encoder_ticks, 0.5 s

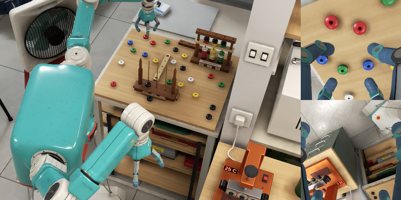R joints 147 78 -95 93 135 -115 -40, 349 -296 1198, 0 0 -100, 0 100 0, 126, tips 0 -73 123, 72 0 123, 0 72 123, -72 0 123. L joints 96 113 -108 79 -69 79 -12, 319 702 871, 0 -1 -100, 99 15 -1, 62, tips 0 38 123, 37 0 123, 0 -38 123, -37 0 123. Torso joints 313. Base. Camera 402 -1031 2349, -2 65 -76, 100 6 3
3718,2939,966,3103,3582,738,1594,126,0,-73,123,72,0,123,0,72,123,-72,0,123,3138,3337,817,2942,1258,2945,1910,62,0,38,123,37,0,123,0,-38,123,-37,0,123,313,0,0,2048

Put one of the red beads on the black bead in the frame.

3718,2939,966,3103,3582,737,1593,126,0,-73,123,72,0,123,0,72,123,-72,0,123,3049,3254,762,2743,1372,2884,1703,63,0,38,123,37,0,123,0,-38,123,-37,0,123,313,0,0,2048
